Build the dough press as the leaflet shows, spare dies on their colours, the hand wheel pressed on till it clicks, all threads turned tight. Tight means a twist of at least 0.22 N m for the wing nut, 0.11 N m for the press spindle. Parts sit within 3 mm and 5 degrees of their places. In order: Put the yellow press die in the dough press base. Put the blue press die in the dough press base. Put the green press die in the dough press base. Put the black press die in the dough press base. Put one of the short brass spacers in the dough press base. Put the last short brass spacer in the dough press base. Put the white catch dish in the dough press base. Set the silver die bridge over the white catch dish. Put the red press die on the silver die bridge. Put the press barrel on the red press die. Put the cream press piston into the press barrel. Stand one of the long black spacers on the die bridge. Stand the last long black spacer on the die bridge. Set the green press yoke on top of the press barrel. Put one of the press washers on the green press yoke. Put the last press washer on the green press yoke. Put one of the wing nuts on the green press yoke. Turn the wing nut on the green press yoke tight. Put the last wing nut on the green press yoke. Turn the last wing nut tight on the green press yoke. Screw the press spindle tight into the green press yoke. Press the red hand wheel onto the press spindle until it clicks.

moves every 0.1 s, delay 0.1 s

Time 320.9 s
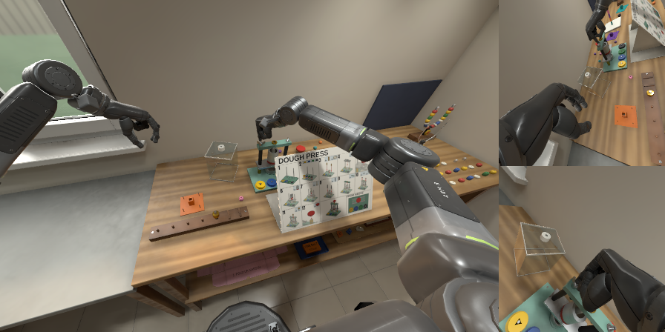C543 R514601400490598515443482580000t521544580i518546624m506544574r490540567l478539560e589564319 L422575358500600500436500423027t515474625i524432625m506432625r490460566l479461559e387556272 E485542

R497514502i500502501
R497508507
R498501510
R501499512i499502501
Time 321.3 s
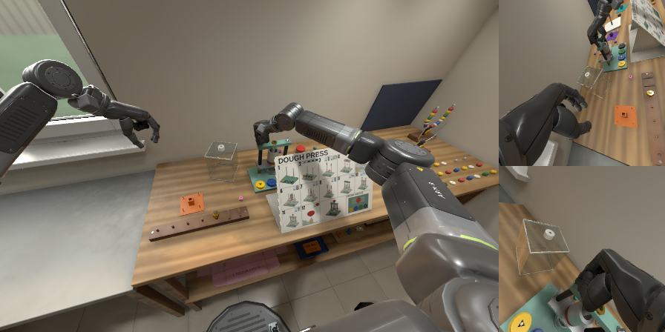C543 R512606401490598514443482580000t521544580i518544623m506544574r490540567l478539560e588565320 L421575358500600500436500423027t515474625i524432625m506432625r490460566l479461559e387556272 E485542

R503498511
Ri499506502
hold
R502499500i499504501
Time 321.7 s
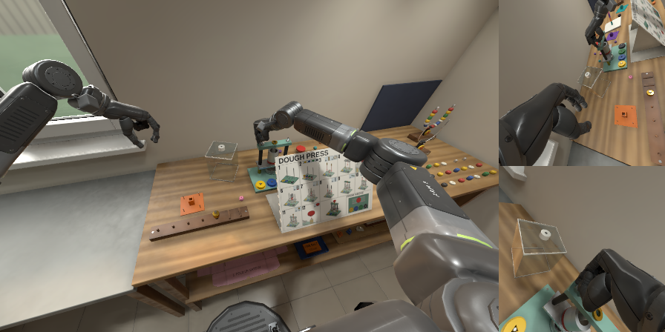C543 R513606405490598514443482580000t521544580i518545623m506544574r490540567l478539560e585565321 L422575358500600500436500423027t515474625i524432625m506432625r490460566l479461559e388556272 E485542

Ri499503501
hold
Ri499504501
R502499501i499502501
R504499502i499503501
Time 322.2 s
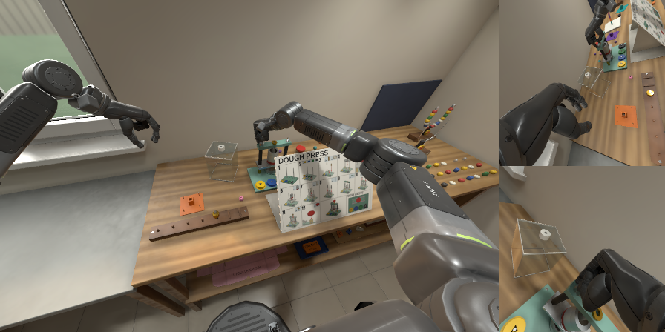C543 R513606405490598514443482580000t521544580i517546624m506544574r490540567l478539560e585565321 L422575358500600500436500423027t515474625i524432625m506432625r490460566l479461559e387556272 E485542

R507499504i499504501
R510499504i499503501
R511499504
R509499502
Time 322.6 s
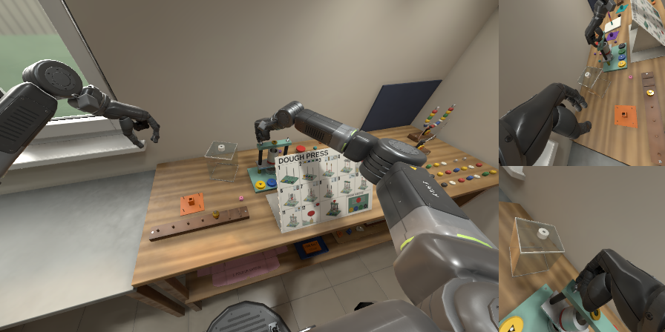C543 R514606406490598514443482580000t521544580i517549625m506544574r490540567l478539560e585565321 L422575358500600500436500423027t515474625i524432625m506432625r490460566l479461559e387556272 E485542

Ri499502500
Ri500501500
hold
hold
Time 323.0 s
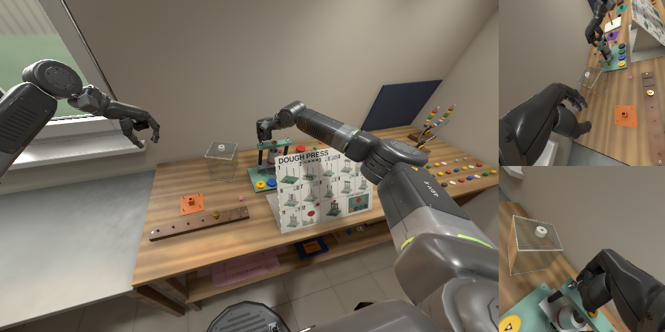C543 R516606407490598515443482580000t521544580i516552626m506544574r490540567l478539560e586565320 L422575358500600500436500423027t515474625i524432625m506432625r490460566l479461559e387556272 E485542

R504498498i500498499
R506498498i500497499
R509498496i500495498
R511498494i501493498
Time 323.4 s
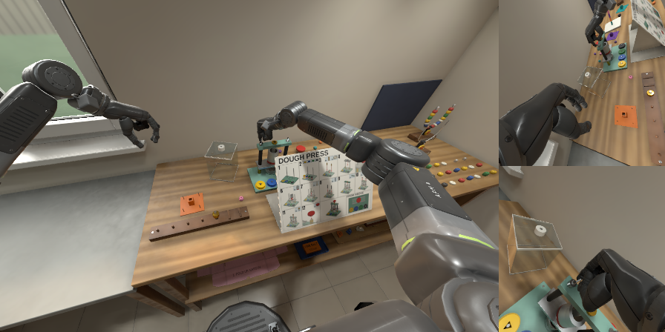C543 R517606406490598515443482580000t521544580i516554626m506544574r490540567l478539560e587565320 L422575358500600500436500423027t515474625i524432625m506432625r490460566l479461559e387556271 E485542

R509498493i501491497
Ri502489497
Ri502487496
Ri502485495
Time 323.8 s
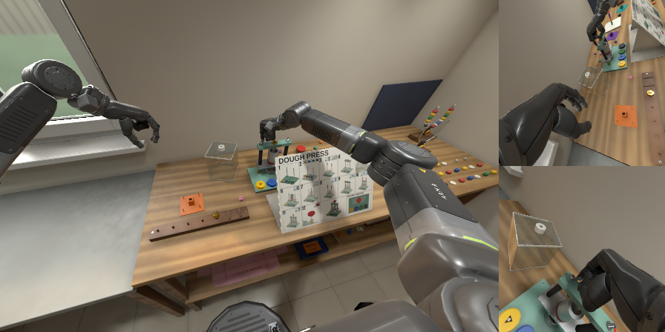C543 R520606405490598515443482580000t521544580i516556627m506544574r490540567l478539560e589565318 L422575358500600500436500423027t515474625i524432625m506432625r490460566l479461559e387556271 E485542

R502499497i502485495
Ri503484494
Ri503483494
hold
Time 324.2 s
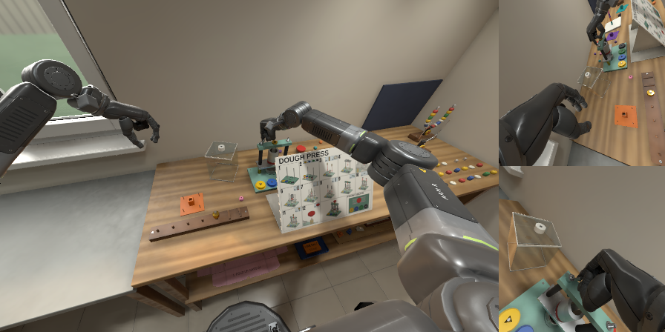C543 R520606405490598515443482580000t521544580i516554626m506544574r490540567l478539560e590565318 L422575358500600500436500423027t515474625i524432625m506432625r490460566l479461559e387556271 E485542

Ri503484494
R502499492
R503499486
R503500482i501483493
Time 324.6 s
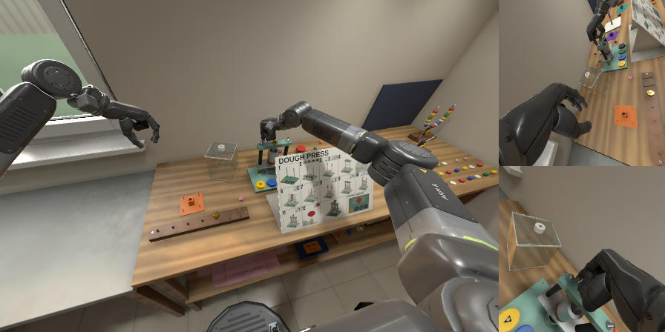C543 R520605405490598515444482581000t521544580i518554626m506544574r490540567l478539560e590565318 L422575357500600500436500423027t515474625i524432625m506432625r490460566l479461559e387556271 E485542

R502500481i501482493
R500500484i501480493
hold
hold
